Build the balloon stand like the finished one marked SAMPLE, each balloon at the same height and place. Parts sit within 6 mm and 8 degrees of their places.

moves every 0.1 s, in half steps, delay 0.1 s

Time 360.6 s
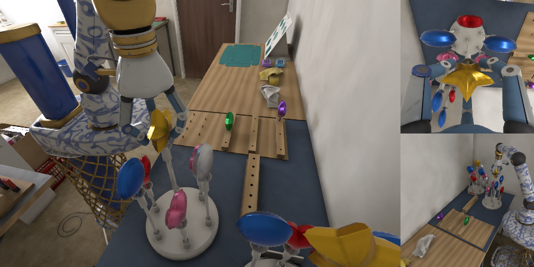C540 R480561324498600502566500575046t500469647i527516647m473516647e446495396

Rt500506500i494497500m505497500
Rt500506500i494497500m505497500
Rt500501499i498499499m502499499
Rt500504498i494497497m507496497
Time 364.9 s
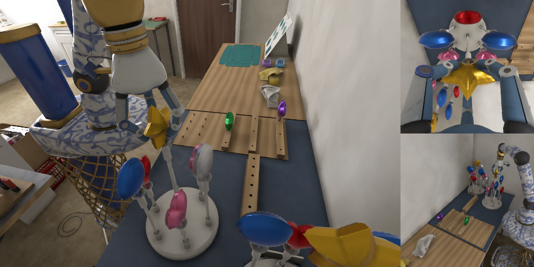C540 R480560325505600498572498570040t500473647i524514647m475515647e441492399

Rt500484500i513507500m487507500
Rm490506499
hold
Rm498501499
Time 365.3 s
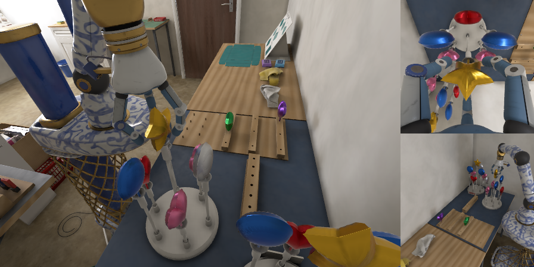C540 R480560325505600498572498570066t500458647i535520647m464521647e441492399

hold
hold
hold
hold
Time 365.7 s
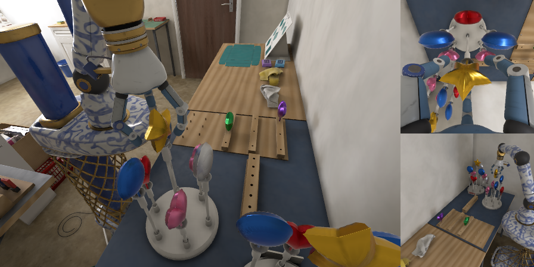C540 R480560325505600498572498570071t500456647i537521647m462522646e441492399

hold
hold
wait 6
R500478500t500495500i505503500m496503501
R498458500t500489500i510506500m491506501
